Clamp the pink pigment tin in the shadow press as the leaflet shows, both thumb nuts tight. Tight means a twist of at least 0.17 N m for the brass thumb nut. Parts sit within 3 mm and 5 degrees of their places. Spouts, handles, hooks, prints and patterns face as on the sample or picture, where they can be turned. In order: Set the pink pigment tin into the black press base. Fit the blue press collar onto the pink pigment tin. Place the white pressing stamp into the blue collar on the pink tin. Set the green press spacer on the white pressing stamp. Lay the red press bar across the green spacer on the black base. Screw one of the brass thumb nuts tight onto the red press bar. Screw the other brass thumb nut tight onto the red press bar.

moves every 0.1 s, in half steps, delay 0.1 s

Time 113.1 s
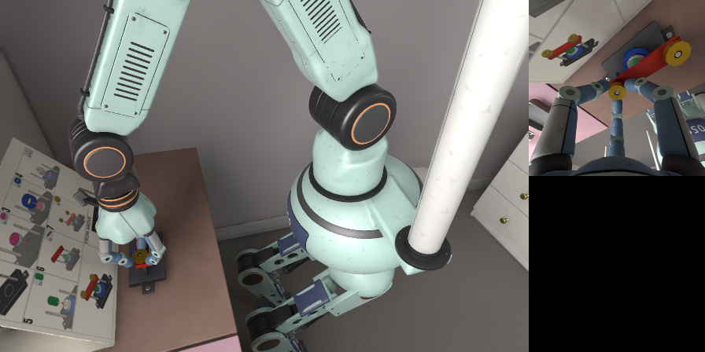C542 R448632339500600500579500561028t500478647i520510647m481511647e493499361

Rt500498500
R500500500500492500500
R500500500500456500500
R500500500500418500500
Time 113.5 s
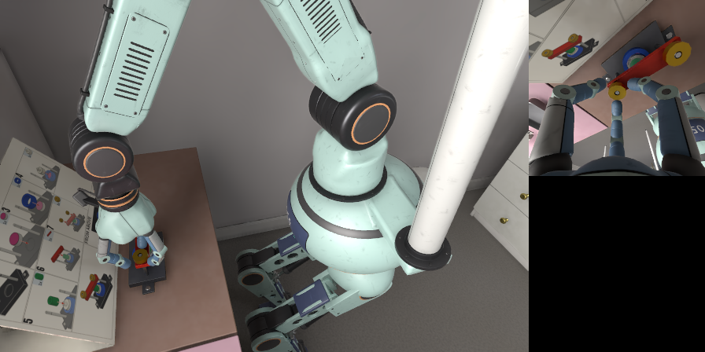C542 R448632339500600500577500563036t500474647i523513647m478513647e493499361

R500500500500400500500
R500500500500396500500
R500500500500394500500
R500500500498392501500
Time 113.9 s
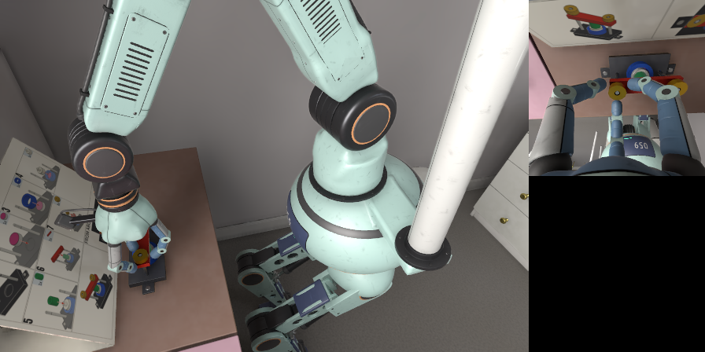C542 R448632339500600500520500598036t500474647i523513647m478513647e493499361

R500500500498392501500
R501500502500394500500
R500500500500396500500
R500500500500396500500
